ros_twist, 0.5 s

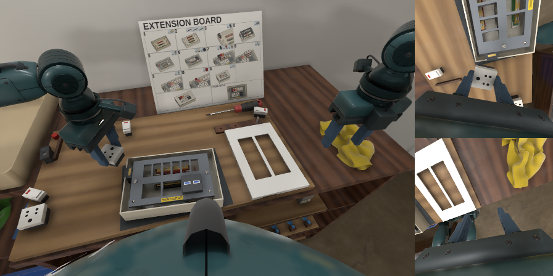R 399 -300 162, 0 -1 -100, 9 -100 1, 60. L 401 232 117, 0 0 -100, -97 25 0, 44. Base. Head 0 49. Camera 107 0 503, 66 0 -75, 0 -100 0

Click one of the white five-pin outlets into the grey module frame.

right_twist: {linear: {x: 0.000, y: 0.000, z: 0.000}, angular: {x: 0.00, y: 0.00, z: 0.00}}
right_gripper: {position: 0.060}
left_twist: {linear: {x: -0.110, y: -0.164, z: -0.004}, angular: {x: 0.01, y: 0.00, z: 0.62}}
left_gripper: {position: 0.034}
cmd_vel: {linear: {x: 0.000, y: 0.000}, angular: {z: 0.000}}
head: {pan: 0.00, tilt: 0.00}
